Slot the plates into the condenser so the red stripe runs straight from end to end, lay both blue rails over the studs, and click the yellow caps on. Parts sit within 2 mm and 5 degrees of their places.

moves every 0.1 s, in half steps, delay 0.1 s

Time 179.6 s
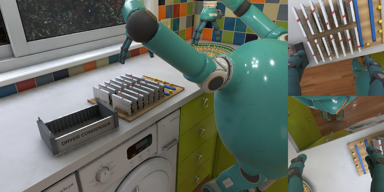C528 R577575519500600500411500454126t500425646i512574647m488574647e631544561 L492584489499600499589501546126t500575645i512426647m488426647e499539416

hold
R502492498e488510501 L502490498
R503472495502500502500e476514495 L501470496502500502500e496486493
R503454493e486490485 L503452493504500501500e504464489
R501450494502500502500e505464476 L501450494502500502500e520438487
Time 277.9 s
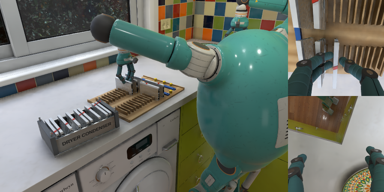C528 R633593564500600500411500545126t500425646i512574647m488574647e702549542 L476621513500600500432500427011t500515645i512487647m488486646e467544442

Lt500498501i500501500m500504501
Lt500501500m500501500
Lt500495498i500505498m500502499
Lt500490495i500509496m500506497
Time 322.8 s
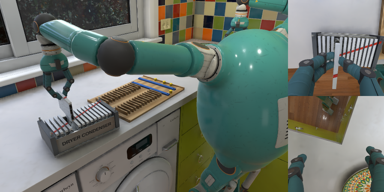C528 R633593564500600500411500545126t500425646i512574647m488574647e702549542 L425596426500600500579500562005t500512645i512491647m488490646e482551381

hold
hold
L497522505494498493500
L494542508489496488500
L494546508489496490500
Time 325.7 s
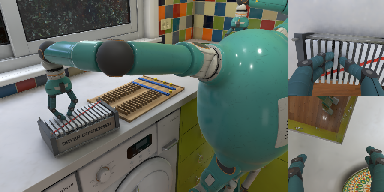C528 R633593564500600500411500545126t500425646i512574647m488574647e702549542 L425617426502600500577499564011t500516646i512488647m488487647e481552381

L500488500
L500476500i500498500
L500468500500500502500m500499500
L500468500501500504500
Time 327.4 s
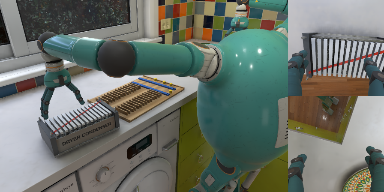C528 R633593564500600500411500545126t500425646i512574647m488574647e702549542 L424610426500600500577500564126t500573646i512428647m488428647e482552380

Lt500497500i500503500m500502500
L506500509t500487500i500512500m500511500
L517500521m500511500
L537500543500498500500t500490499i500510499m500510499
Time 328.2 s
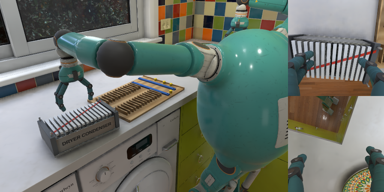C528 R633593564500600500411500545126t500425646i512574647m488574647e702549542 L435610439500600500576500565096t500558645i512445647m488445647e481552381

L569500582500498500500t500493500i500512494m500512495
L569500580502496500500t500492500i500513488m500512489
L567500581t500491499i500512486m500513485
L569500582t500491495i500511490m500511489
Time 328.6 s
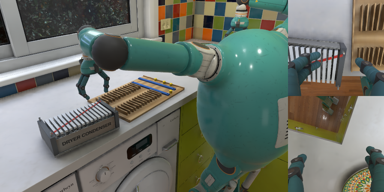C528 R633593564500600500411500545126t500425646i512574647m488574647e702549542 L450610457499600500575501567072t500550645i512462641m488461642e477549388

L569500582500496498500t500491491i500510495m500510494
L569500580t500490488i500510498m500510498
L567500581500496500500t500489489i500506500m500505500
L567502581t500490493i500505500m500505500e482480580
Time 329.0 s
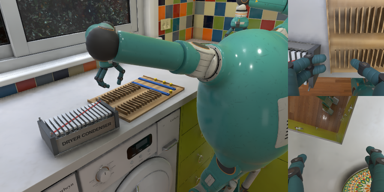C528 R633593564500600500411500545126t500425646i512574647m488574647e702549542 L465610475500600499573501568046t500538637i512475631m488474631e471547402

L569502582502498500500t500493496
L569504582502496500500t500494499
L569510580t500495500
L567516581t500495500
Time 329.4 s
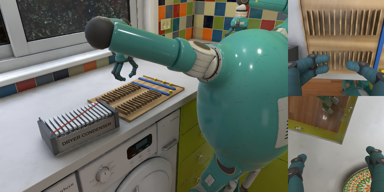C528 R633593564500600500411500545126t500425646i512574647m488574647e702549542 L480611493500600499571501570031t500527629i512480631m488479631e467543421

L566522579502498500500t500494499i500503499m500502499e505492599
L566528579502496500500t500500499i500501500m500501500e512494600
L563530575t500499500i500499500e518500601
L557532567500498500500m500499500
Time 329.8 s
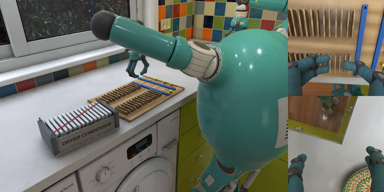C528 R633593564500600500411500545126t500425646i512574647m488574647e702549542 L494615510500600500570500571024t500521629i512481630m488480630e468541443

L548530556500498500500
L534524539502498500500
L520516524
L509506510
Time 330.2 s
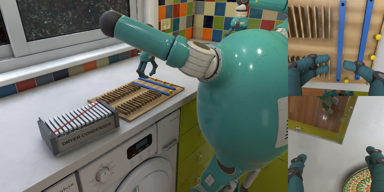C528 R633593564500600500411500545126t500425646i512574647m488574647e702549542 L504622522500600499569501573025t500522629i512479631m488479630e472543459

hold
hold
L498512500
L499524502
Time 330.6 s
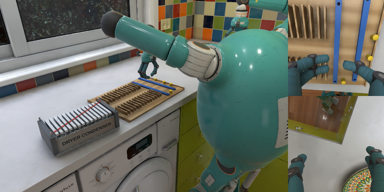C528 R633593564500600500411500545126t500425646i512574647m488574647e702549542 L506622524500600500569500573025t500522629i512479631m488479630e472544461

L497540503
L497550503
L499552502
L498544500
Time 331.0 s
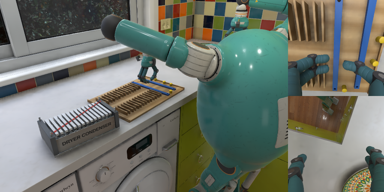C528 R633593564500600500411500545126t500425646i512574647m488574647e702549542 L505630524500600500569500573025t500522629i512479631m488479630e472548463

L498536500
L500530500t500496500i500504500m500504500
L500522500t500495500i500505500m500505500e501504506
L500512500t500495500i500505500
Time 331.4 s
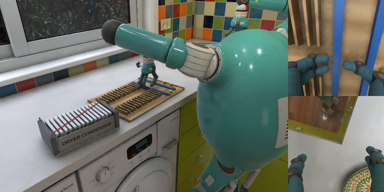C528 R633593564500600500411500545126t500425646i512574647m488574647e702549542 L505639525500600500569500573024t500521629i512480631m488480630e471552465

L500504500i500505500m500505500
L500504500t500498500i500505500m500505500
Lt500498500i500505500
Lt500500499i500501500m500501500
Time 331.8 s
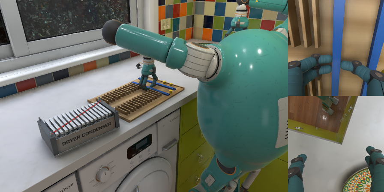C528 R633592564500600500411500545126t500425646i512574647m488574647e702549542 L505640525500600500569500573014t500516629i512486630m488486630e472552465

Lt500495497i500504498m500504498
Lt500491494i500507496m500507496
L500502500t500489494i500508496m500508496
L500492500t500489494i500510496m500509496
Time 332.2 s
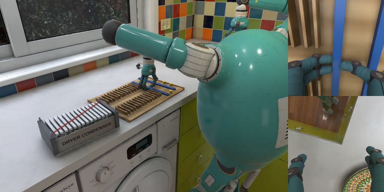C528 R633593564500600500411500545126t500425646i512574647m488574647e702549542 L505640525500600500569500573011t500515628i512487629m488487629e472552465

L500482500t500489495
L500468500m500510496
L500456500t500489494
L498432499500498500500
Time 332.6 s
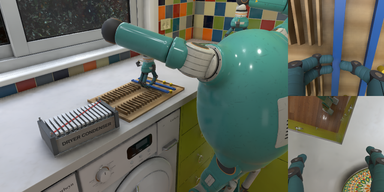C528 R633592564500600500411500545126t500425646i512574647m488574647e702549542 L505635524500600500569500573010t500515629i512487630m488487630e472550464

L495410495500496500500
L481410480500488500500
L466424463498480499500e492464442
L451454448498472499500e487476429
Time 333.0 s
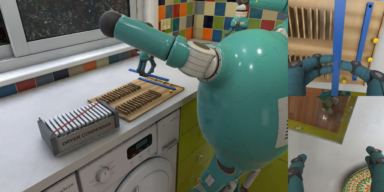C528 R633593564500600500411500545126t500425646i512574647m488574647e702549542 L502617522500600500564500577010t500515629i512487630m488487630e471543458

L440480440500468500500
L438494437500466500500
L437500435498464500500
L439500434498464500500
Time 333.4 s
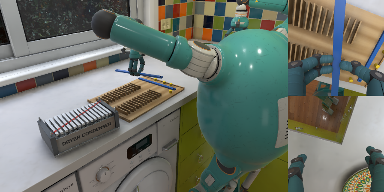C528 R633593564500600500411500545126t500425646i512574647m488574647e702549542 L490613509501600500544500590010t500515629i512487630m488487630e468541441

L439500434500464500500
L439500434500464500500
L437500435500464500500
L437500435498464500500
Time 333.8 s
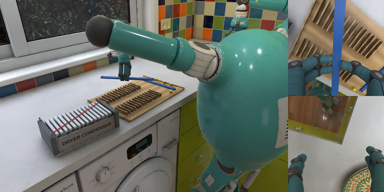C528 R633593564500600500411500545126t500425646i512574647m488574647e702549542 L476613494501600500518500598010t500515629i512487630m488487630e467543423

L437500435499464502500
L439500436500466502500
L439500434500466500500
L437500435500464500500
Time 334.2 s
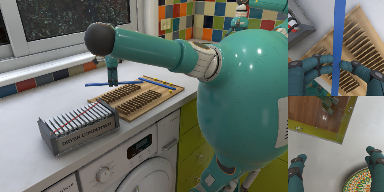C528 R633593564500600500411500545126t500425646i512574647m488574647e702549542 L463613480500600500491500600010t500515629i512487630m488487630e469546408

L437500435498464500500
L437498435498464500500
L439498436500464500500
L439500434500464502500
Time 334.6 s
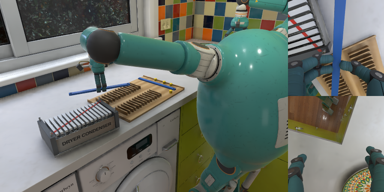C528 R633593564500600500411500545126t500425646i512574647m488574647e702549542 L449613466501600500464500593010t500515629i512487630m488487630e472548397

L439500434500466502500
L437502433498468500500e512512472
L437504435498474500500
L443506442500484500500
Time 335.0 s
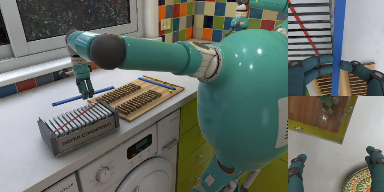C528 R633593564500600500411500545126t500425646i512574647m488574647e702549542 L436613451501600500442500582010t500515629i512487630m488487630e476550390

L451510448
L467508465
L480504478
L491502490
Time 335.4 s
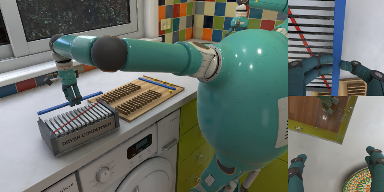C528 R633593564500600500411500545126t500425646i512574647m488574647e702549542 L427615441501600500439500579010t500515629i512487630m488487630e477551387

hold
hold
L500504500500498502500
L501510498
L501510498502500500500
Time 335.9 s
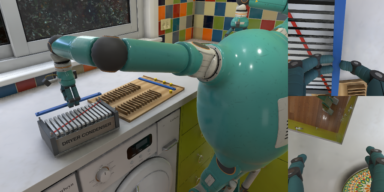C528 R633593564500600500411500545126t500425646i512574647m488574647e702549542 L426615441500600500438500579010t500515629i512487630m488487630e477551387

L500508500
L500506500
L500506500
L500508500
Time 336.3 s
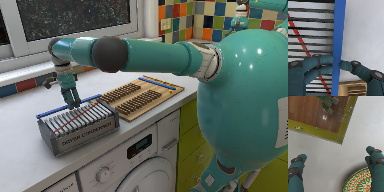C528 R633593564500600500411500545126t500425646i512574647m488574647e702549542 L426617440500600501438499579010t500515629i512487630m488487630e477551387

L500508500
L500508500
L500508500
hold
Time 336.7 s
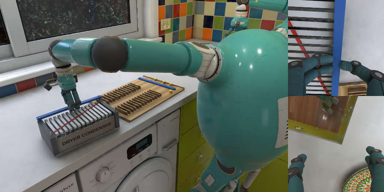C528 R633593564500600500411500545126t500425646i512574647m488574647e702549542 L426619440500600501438499579010t500515629i512487630m488487630e477551387

hold
hold
L500506500
L500512500t500492496i500508496m500508496
L500512500t500497499i500503499m500503499
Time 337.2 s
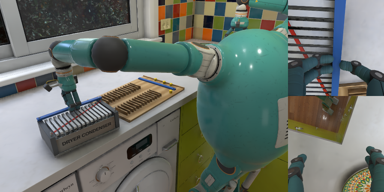C528 R633593564500600500411500545126t500425646i512574647m488574647e702549542 L426620440500600501438499579010t500515629i512487630m488487630e477551387

L500508500t500501500i500499500m500499500
L500506500t500502500i500498500m500498500
Lt500503500i500496500m500497500
Lt500504500i500495500m500495500
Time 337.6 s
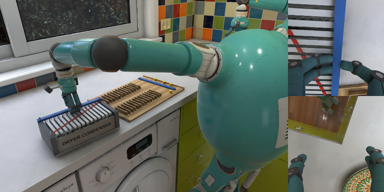C528 R633593564500600500411500545126t500425646i512574647m488574647e702549542 L426622440500600501438499579013t500517629i512486630m488486630e477551387

Lt500505501i500493501m500493501
Lt500503500i500493501m500493501
L500496498t500501500i500493502m500493502
L500482498
